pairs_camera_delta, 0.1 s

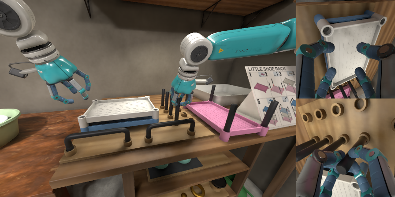R 130 12 427, 0 70 71, -70 51 -50, 14, tips 0 -10 122, 15 0 122, 0 17 122, -11 0 122. L -237 -17 340, 9 65 75, -85 -34 40, 50, tips 0 32 123, 32 0 123, 0 -32 123, -32 0 123. Base. Head -21 20. Camera 279, 0 -94 -34

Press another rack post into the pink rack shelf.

R: position x=+0 y=+6 z=+3 grip=-14 thumb thumb_x=+1 thumb_y=+10 thumb_z=-5 index index_x=-24 index_y=+3 index_z=-15 middle middle_x=+3 middle_y=-23 middle_z=-14 ring ring_x=+15 ring_y=+3 ring_z=-8 | L: position x=+0 y=+0 z=+0 grip=+1 thumb thumb_x=+0 thumb_y=+1 thumb_z=+0 index index_x=+0 index_y=+0 index_z=-1 middle middle_x=+0 middle_y=+0 middle_z=+0 ring ring_x=-1 ring_y=+0 ring_z=+0 | base forward=+0 left=+0 turn_left=+0.0 | head pan=+0.1 tilt=+0.0
